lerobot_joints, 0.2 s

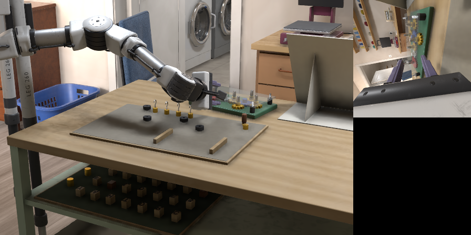R joints -76 98 115 68 -42 -98 -35, 580 633 78, -47 82 -33, 32 -19 -93, 46. Torso joints 607. Base. Camera 2076 -311 604, -83 45 -32, 47 88 -1
{"j1.pos": -75.9, "j2.pos": 98.0, "j3.pos": 114.9, "j4.pos": 67.6, "j5.pos": -42.0, "j6.pos": -98.3, "j7.pos": -34.6, "grip.pos": 42, "t1.pos": 607.2, "forward.pos": 0.0, "left.pos": 0.0, "turn_left.pos": 0.0}

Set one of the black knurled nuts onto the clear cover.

{"j1.pos": -74.4, "j2.pos": 96.2, "j3.pos": 105.9, "j4.pos": 62.7, "j5.pos": -49.2, "j6.pos": -101.1, "j7.pos": -38.3, "grip.pos": 35, "t1.pos": 607.2, "forward.pos": 0.0, "left.pos": 0.0, "turn_left.pos": 0.0}
